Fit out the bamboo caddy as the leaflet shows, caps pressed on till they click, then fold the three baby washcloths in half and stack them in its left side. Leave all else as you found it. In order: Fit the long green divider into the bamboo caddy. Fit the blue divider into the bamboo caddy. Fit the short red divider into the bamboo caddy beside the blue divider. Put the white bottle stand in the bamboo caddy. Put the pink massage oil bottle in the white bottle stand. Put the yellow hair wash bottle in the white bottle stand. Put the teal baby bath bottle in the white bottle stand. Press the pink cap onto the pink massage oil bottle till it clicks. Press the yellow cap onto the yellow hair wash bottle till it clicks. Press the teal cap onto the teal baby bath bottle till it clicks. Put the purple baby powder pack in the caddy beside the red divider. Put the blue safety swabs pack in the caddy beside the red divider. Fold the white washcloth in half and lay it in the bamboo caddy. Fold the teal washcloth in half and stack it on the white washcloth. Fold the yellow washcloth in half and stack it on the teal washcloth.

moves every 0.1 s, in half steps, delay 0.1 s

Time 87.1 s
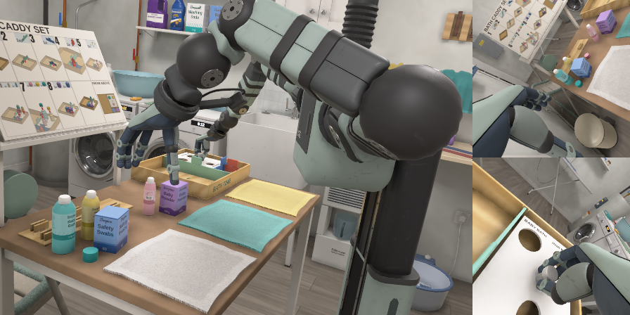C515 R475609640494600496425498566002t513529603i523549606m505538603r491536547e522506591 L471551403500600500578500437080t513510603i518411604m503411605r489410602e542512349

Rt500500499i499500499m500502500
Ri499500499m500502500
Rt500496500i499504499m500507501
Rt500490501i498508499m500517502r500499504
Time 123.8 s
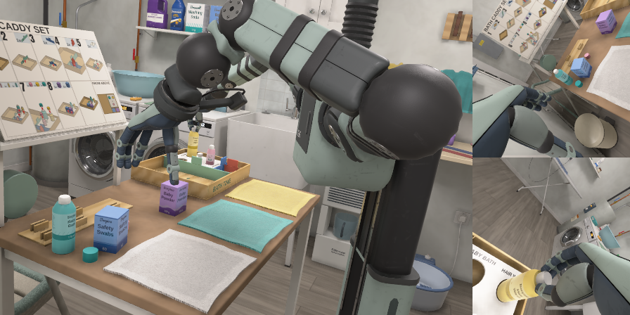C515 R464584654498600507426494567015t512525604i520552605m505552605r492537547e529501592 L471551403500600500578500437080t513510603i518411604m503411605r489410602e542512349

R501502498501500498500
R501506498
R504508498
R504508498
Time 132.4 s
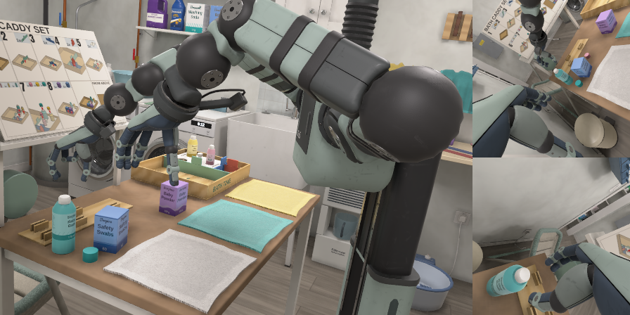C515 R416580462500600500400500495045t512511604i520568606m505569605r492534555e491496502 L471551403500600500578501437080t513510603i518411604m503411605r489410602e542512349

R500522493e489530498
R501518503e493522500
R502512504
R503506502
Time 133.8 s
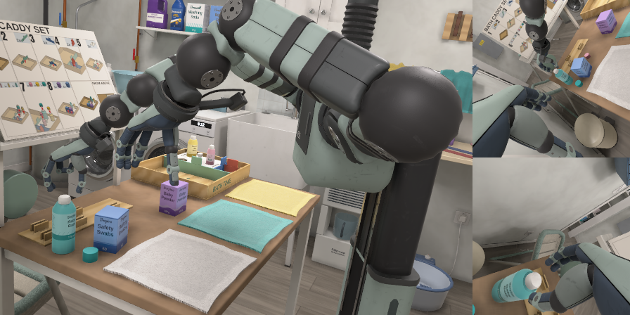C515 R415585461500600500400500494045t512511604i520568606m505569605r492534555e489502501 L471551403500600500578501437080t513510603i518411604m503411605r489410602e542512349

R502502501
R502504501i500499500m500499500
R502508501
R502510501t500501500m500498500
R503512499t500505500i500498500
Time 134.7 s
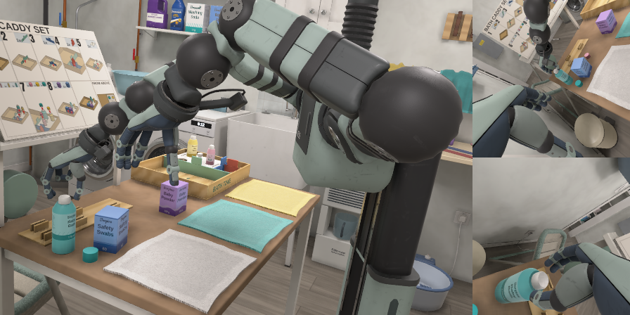C515 R415589460500600500400500494040t512513604i520566606m505566605r492534555e488506500 L471551403500600500578501437080t513510603i518411604m503411605r489410602e542512349

R503504502t500499500
hold
R502500504
hold
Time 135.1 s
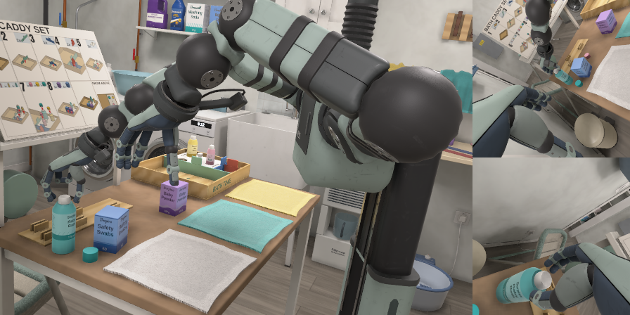C515 R415591460500600500400500494040t513513604i520565606m505565605r492534555e488507499 L471551403500600500578501437080t513510603i518411604m503411605r489410602e542512349

hold
Rt500502500i500498500m500498500
Rt500505500i500494500m500495500
Rm500495500
Rt500505500i500494500m500495500
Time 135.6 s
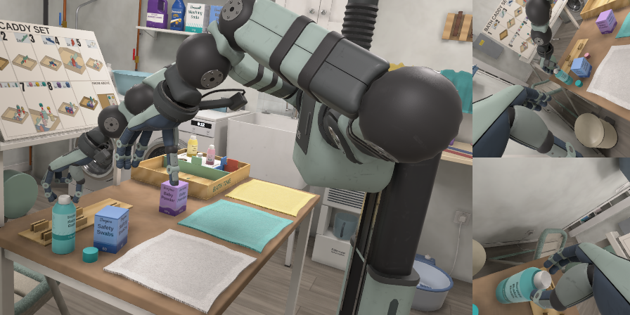C515 R415591460500600500400500494034t513516604i520562606m505562605r492534555e488507499 L471551403500600500578501437080t513510603i518411604m503411605r489410602e542512349

Rt500504500i500494500m500495500
Rt500504500i500494500m500495500
Rt500504500i500494500m500495500
Rt500504500i500494500m500495500
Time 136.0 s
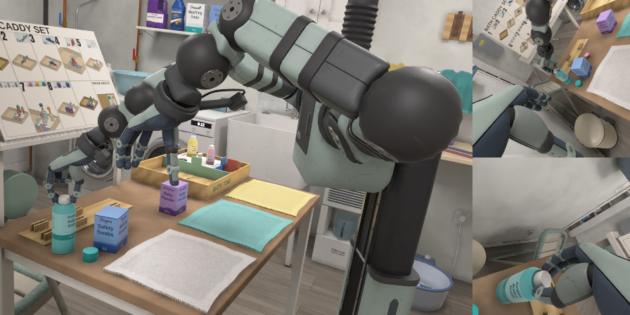C515 R415591460500600500400500494023t513520605i520555606m505556605r492534555e488507499 L471551403500600500578501437080t513510603i518411604m503411605r489410602e542512349

Rt499500500i500498500m500495500
Rt500501500i500497499m500499500
R503500502t500510498i499494498m500497498
Rt501519495i498491497m500494497r500500498
Rt502524492i498488496m500491496
Rr500500498
Ri498487496m500490496r500500498
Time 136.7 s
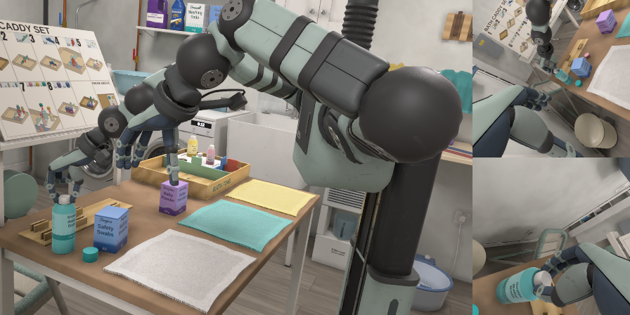C515 R415591460500600500400500494018t513522605i520552606m505553605r492534554e488507499 L471551403500600500578501437080t513510603i518411604m503411605r489410602e542512349

Rr500500498
Rr500500498
hold
R503494502i497487495r500500498
R503488502
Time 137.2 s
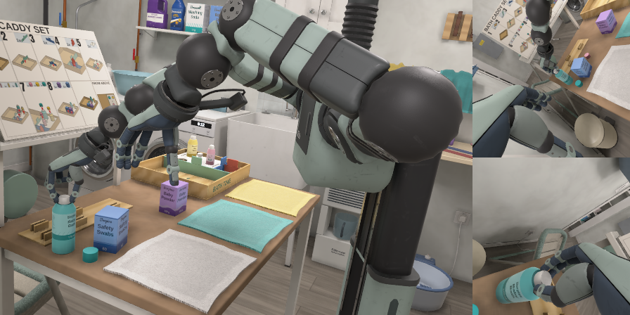C515 R415591460500600500400499494017t513523604i521552606m506553605r492534551e488507499 L471551403500600500578501437080t513510603i518411604m503411605r489410602e542512349

R501480503500502500500
R501474503t503522492r500501498
R501470505
R502468508
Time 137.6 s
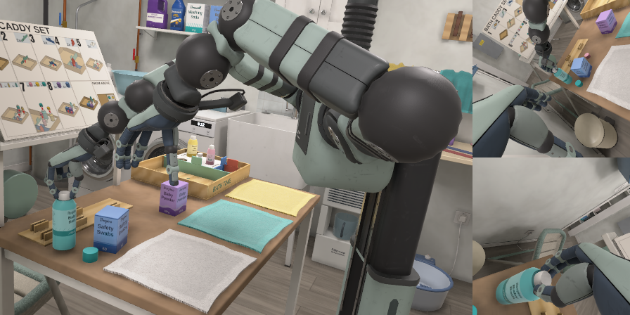C515 R415588460500600500400500495017t513522604i520552606m506552605r492534549e488505499 L471551403500600500578500437080t513510603i518411604m503411605r489410602e542512349

R501460517499502497500
R503454527499504497500r500501499
R503454534500504500500
R506458541500504500500
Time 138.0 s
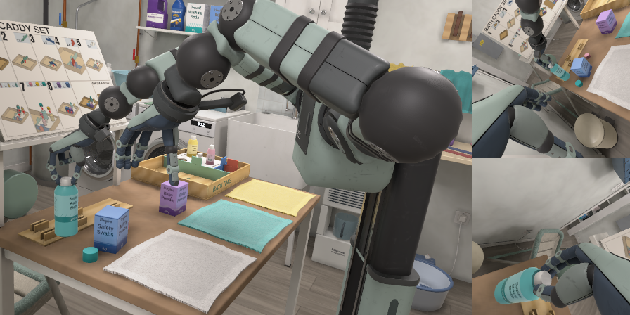C515 R415580463501600500400501497017t513522604i520552606m506552605r492535548e489499502 L471551403500600500578501437080t513510603i518411604m503411605r489410602e542512349

R513468557500506500500
R521478571500510500500
R525486580500510500500
R526492583500510500500
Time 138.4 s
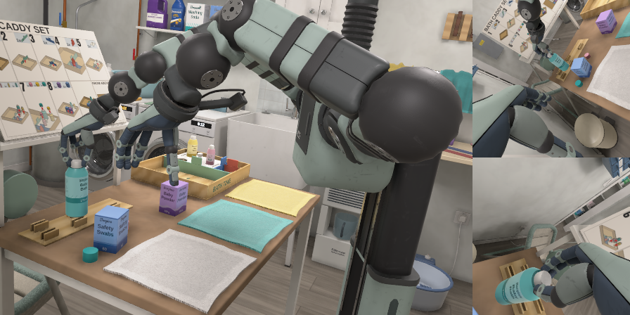C515 R417573474501600500400501502017t513522604i520552606m506552605r492536547e491490511 L471551403500600500578501437080t513510603i518411604m503411605r489410602e542512349

R527496584500510500500
R528496582500510500500
R530496583500510500500
R530496583500510500500
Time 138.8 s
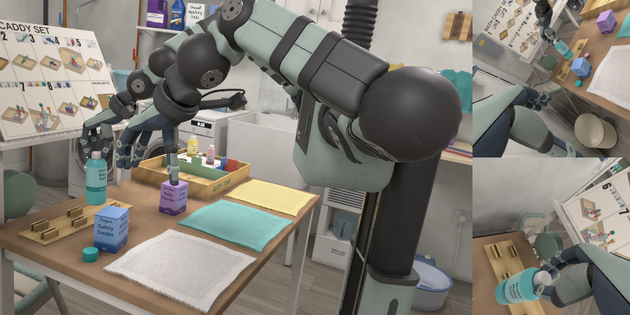C515 R422573492500600500400500509017t513522604i520552606m506552605r492536547e494483523 L471551403500600500578501437080t513510603i518411604m503411605r489410602e542512349

R527494584500510500500
R527494584501510498500e515488558
R530496583501510498500
R530498583500510500500
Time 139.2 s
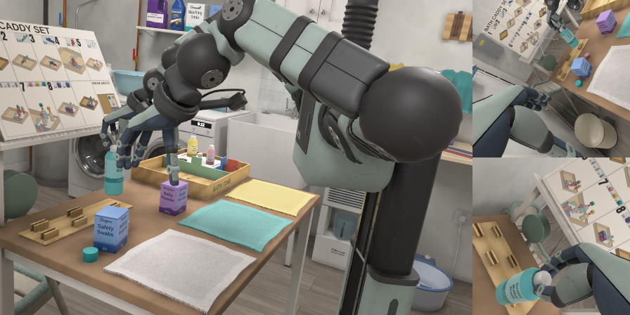C515 R428572510500600500401501516017t513522604i520552606m506552605r492536547e497479536 L471551403500600500578501437080t513510603i518411604m503411605r489410602e542512349

R527496584500510500500
R528496582500510500500
R528496582500512500500
R530496583500512500500t504522492m499490495
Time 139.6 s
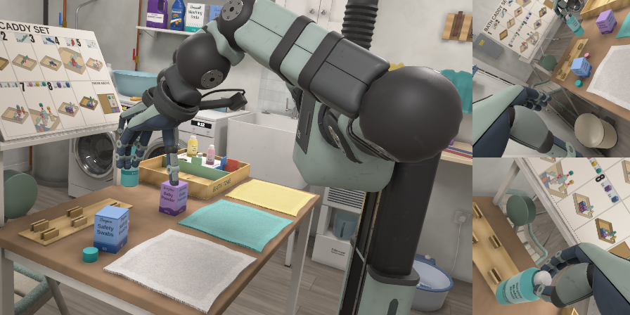C515 R434572528500600500403500524017t513522604i520552606m506552605r492536547e503477548 L471551403500600500578501437080t513510603i518411604m503411605r489410602e542512349

R527496584500510500500
R528496582501510498500
R528496582501510498500
R530496583500510500500
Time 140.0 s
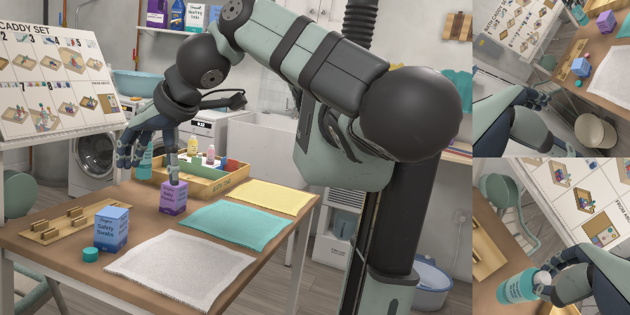C515 R440571545501600500405501532017t514522604i520552606m505552605r492536547e510476560 L471551403500600500578501437080t513510603i518411604m503411605r489410602e542512349

R528496582502510501500e539512556
R528496582502510501500e539514551
R527496584500510500500e540512542
R523496583500510500500t501522492m499491496
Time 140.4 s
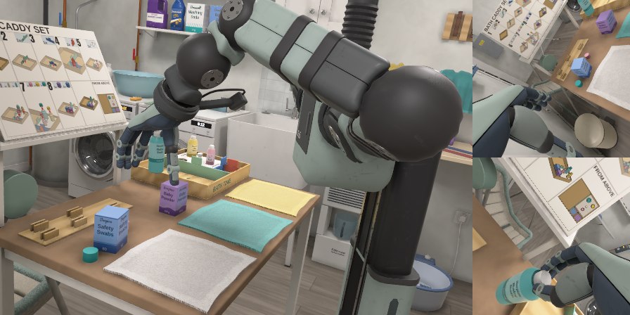C515 R445571563500600500408500539017t515522604i520552606m505552605r492536547e519478571 L471551403500600500578500437080t513510603i518411604m503411605r489410602e542512349

R520496584500510500500
R518496583500512500500
R515496581500510500500
R511496579502510501500
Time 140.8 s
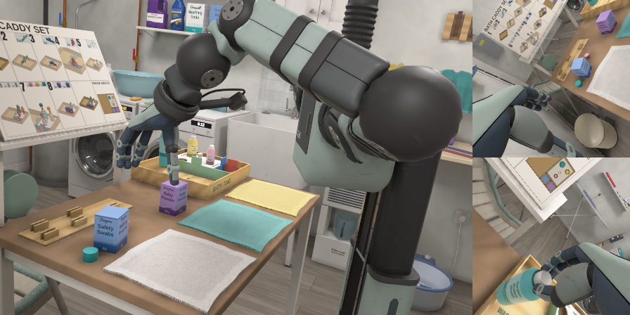C515 R449571582500600499411501546017t514523604i520553606m504552605r492536547e527481579 L471551403500600500578500437080t513510603i518411604m503411605r489410602e542512349

R509496580502510501500
R506496580500510500500
R504496579500510500500t501521493
R504496579500510500500
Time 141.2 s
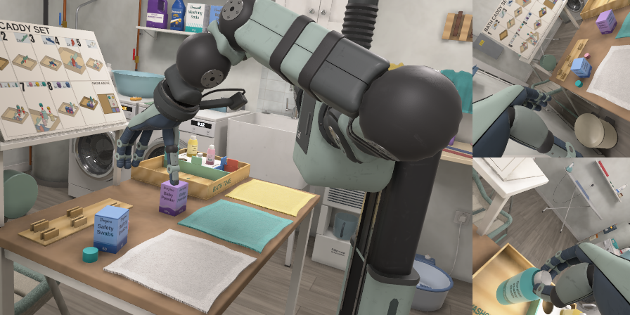C515 R451571599500600499415500552017t514523604i520553606m504552605r492536547e531484583 L471551403500600500578500437080t513510603i518411604m503411605r489410602e542512349

R504498579502510501500e495522516
R503498578502510501500e494524515
R508498572500508500500
R512498565500506500500
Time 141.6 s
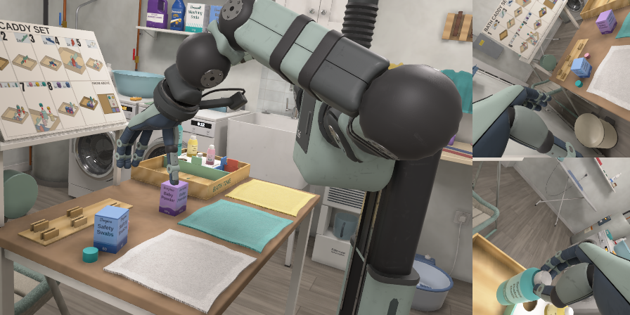C515 R451571617500600500419500559017t514523604i520552606m504552605r492536547e531488587 L471551403500600500578500437080t513510603i518411604m503411605r489410602e542512349

R515498560502506501500
R519500555
R520506549500504500500
R517512542500504500500
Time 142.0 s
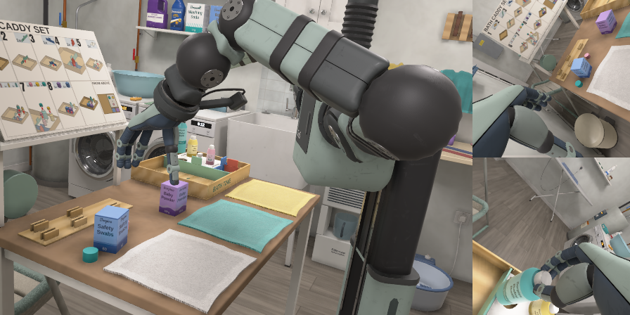C515 R454571631500600500421500562017t513523604i520552606m504552605r492536547e531492589 L471551403500600500578500437080t513510603i518411604m503411605r489410602e542512349

R511516528
R507520511
R503520502t500522493m500491497
R503518499
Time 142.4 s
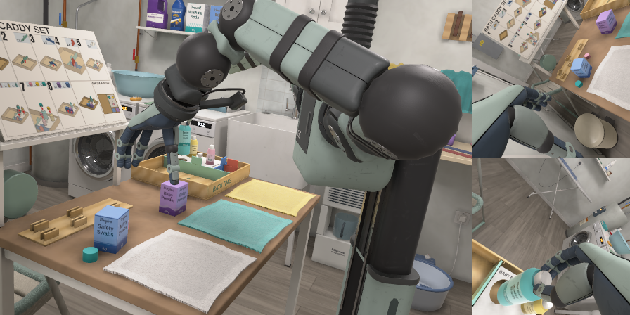C515 R456576638500600500422501563017t513523604i520552606m504552605r492536547e531496591 L471551403500600500578500437080t513510603i518411604m503411605r489410602e542512349

R502514497
R502508497
hold
hold
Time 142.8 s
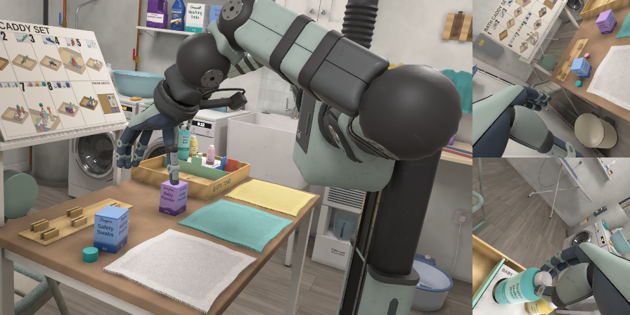C515 R456579638500600500423500563017t511523604i520552606m504553606r492536547e530498591 L471551403500600500578500437080t513510603i518411604m503411605r489410602e542512349

hold
hold
Rt504522493
R501496494
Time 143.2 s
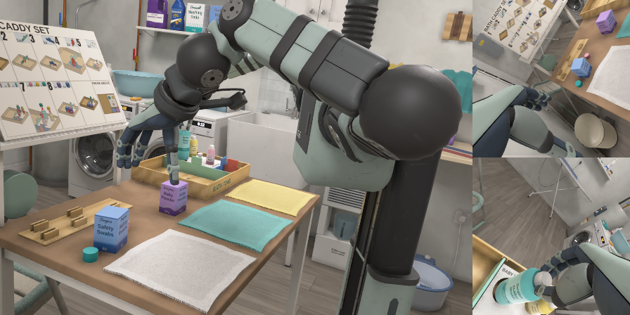C515 R456580638500600500422500563017t511523604i520552606m504553606r492536547e530498591 L471551403500600500578500437080t513510603i518411604m503411605r489410602e542512349

hold
hold
hold
hold
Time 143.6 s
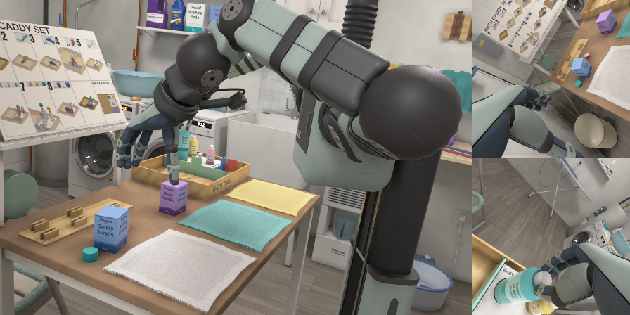C515 R456580637500600500423500563017t512523605i520552606m504552606r492536547e530498591 L471551403500600500578500437080t513510603i518411604m503411605r489410602e542512349

hold
R504498498502500501500
hold
R502500497502500501500
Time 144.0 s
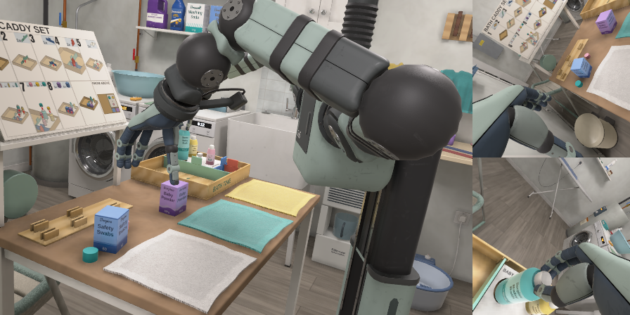C515 R456580637500600500422500563017t512523605i520552606m504552606r492536547e530498591 L471551403500600500578500437080t513510603i518411604m503411605r489410602e542512349

R502500497503500502500
R503500495503500502500
R504500498
R504500498502500501500
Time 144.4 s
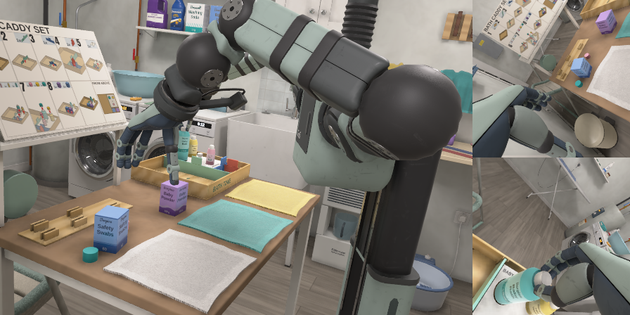C515 R456580637499600502422498563017t512523605i520552606m504552606r492536547e531498592 L471551403500600500578500437080t513510603i518411604m503411605r489410602e542512349

R504500498
R503500499
R503502499
R501504498
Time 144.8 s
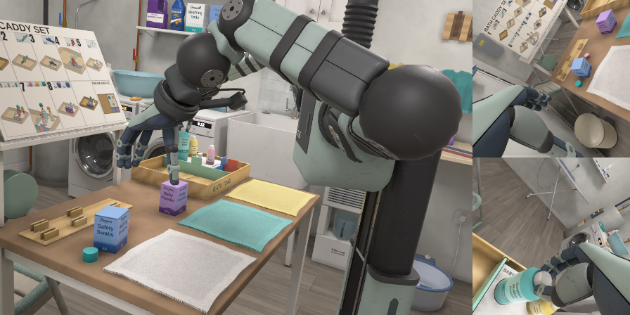C515 R456581637499600503422497563017t512523605i520552606m504552606r492536547e531498592 L471551403500600500578500437080t513510603i518411604m503411605r489410602e542512349

R502506497
R504508498
R504508498
R501506498
